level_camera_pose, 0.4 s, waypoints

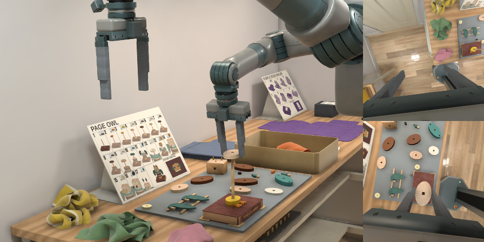R 149 464 1739, 11 98 17, 85 0 -52, 51. L -137 197 1329, 0 100 0, 55 0 83, 128. Base. Camera 680, -1 20 98, 100 3 0
R537616685511598517585500448051 L466549582500600500555500583128 B500500500

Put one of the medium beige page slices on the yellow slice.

R537618685511598517585500448041
